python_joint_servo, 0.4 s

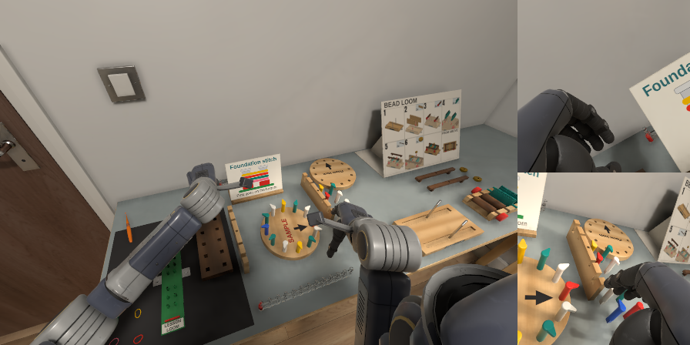R joints 28 2 -8 144 -5 -99 17, 357 -311 123, 22 3 -98, 78 -61 15, 96, tips 15 -12 123, 21 106 124, 4 106 125, -13 107 122, -28 104 102. L joints 2 51 -58 83 -7 -73 62, 620 -44 126, 42 -9 -90, -91 -3 -42, 20, tips 15 -29 124, 21 -64 125, 4 -64 126, -12 -65 122, -27 -67 109. Torso joints 467. Base. Camera 113 -28 597, 72 -24 -65, -32 -95 0
right.servo_j([0.489, 0.029, -0.134, 2.511, -0.096, -1.729, 0.299])
right.gripper.move(0.096)
right.move_thumb(0.015, -0.012, 0.123)
right.move_index(0.021, 0.106, 0.124)
right.move_middle(0.004, 0.106, 0.125)
right.move_ring(-0.013, 0.107, 0.122)
right.move_little(-0.028, 0.104, 0.102)
left.servo_j([0.043, 0.884, -1.005, 1.455, -0.121, -1.266, 1.080])
left.gripper.move(0.020)
left.move_thumb(0.015, -0.029, 0.124)
left.move_index(0.021, -0.064, 0.125)
left.move_middle(0.004, -0.064, 0.126)
left.move_ring(-0.012, -0.065, 0.122)
left.move_little(-0.027, -0.067, 0.109)
torso.move(0.467)
base.move(0.000, 0.000, 0.000)

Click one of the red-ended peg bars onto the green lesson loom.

right.servo_j([0.489, 0.027, -0.134, 2.511, -0.096, -1.728, 0.299])
left.servo_j([0.093, 0.898, -0.939, 1.234, 0.047, -0.848, 1.064])
left.move_index(0.021, -0.065, 0.125)
